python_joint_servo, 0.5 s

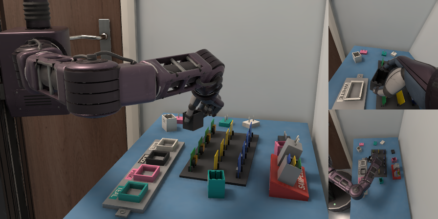R joints 96 67 -96 108 122 -53 -3, 438 -153 105, -33 35 -88, 73 68 0, 39, tips 13 12 105, 19 63 105, 5 64 105, -9 36 47, -18 35 43. Torso joints 499. Base. Camera 262 -1033 400, 11 95 -29, 99 -12 -2
arm.servo_j([1.667, 1.173, -1.673, 1.888, 2.136, -0.922, -0.061])
arm.gripper.move(0.039)
arm.move_thumb(0.013, 0.012, 0.105)
arm.move_index(0.019, 0.063, 0.105)
arm.move_middle(0.005, 0.064, 0.105)
arm.move_ring(-0.009, 0.036, 0.047)
arm.move_little(-0.018, 0.035, 0.043)
torso.move(0.499)
base.move(0.000, 0.000, 0.000)

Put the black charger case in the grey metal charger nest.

arm.servo_j([1.593, 1.317, -1.657, 1.977, 2.285, -1.140, -0.473])
arm.gripper.move(0.024)
arm.move_thumb(0.015, 0.036, 0.098)
arm.move_index(0.019, 0.051, 0.103)
arm.move_middle(0.005, 0.052, 0.102)
arm.move_ring(-0.009, 0.035, 0.047)
torso.move(0.501)
